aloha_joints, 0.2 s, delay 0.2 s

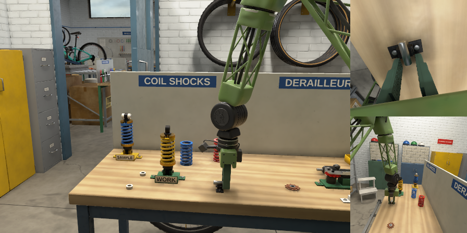R joints -8 31 134 1 14 -35, 613 79 8, 0 0 -100, 68 -74 0, 26. Torso joints 559. Base. Camera 86 773 429, 73 -65 -21, -67 -75 0
[-0.140, 0.549, 2.343, 0.016, 0.247, -0.617, 0.25, 0.559, 0.000, 0.000, 0.000]

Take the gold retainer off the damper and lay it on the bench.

[-0.140, 0.530, 2.333, 0.014, 0.277, -0.607, 0.25, 0.559, 0.000, 0.000, 0.000]
